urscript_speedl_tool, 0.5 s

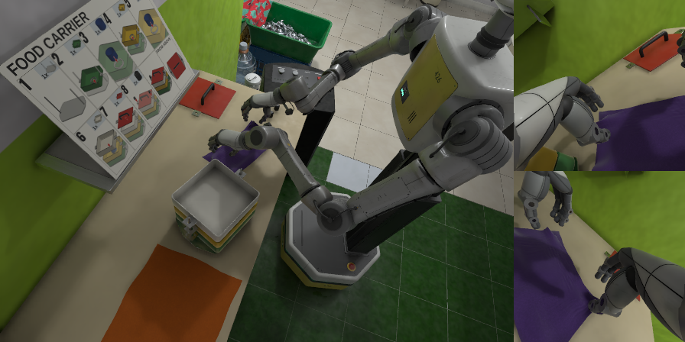R 115 929 865, -12 99 1, -98 -12 13, 46, tips 13 20 134, 25 82 136, 6 82 135, -12 83 132. L 2 927 695, -14 98 11, 92 17 -36, 46, tips 14 -20 134, 25 -82 135, 6 -82 135, -12 -83 132. Base. Camera 1817, 11 83 54, 99 -14 0

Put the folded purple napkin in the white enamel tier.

speedl(in_tool([0.028, 0.020, -0.001, 0.11, 0.14, -0.70]), a=5) # right
rq_move(136) # right
set_thumb([0.000, 0.000, 0.000]) # right
set_index([0.000, 0.000, 0.000]) # right
set_middle([0.000, 0.000, 0.000]) # right
set_ring([0.000, 0.000, 0.000]) # right
speedl(in_tool([0.021, 0.053, -0.013, -0.01, 0.01, -0.55]), a=5) # left
rq_move(136) # left
set_thumb([0.000, 0.000, 0.000]) # left
set_index([0.000, 0.000, 0.000]) # left
set_middle([0.000, 0.000, 0.000]) # left
set_ring([0.000, 0.000, 0.000]) # left
set_base([0.000, 0.000, 0.000])
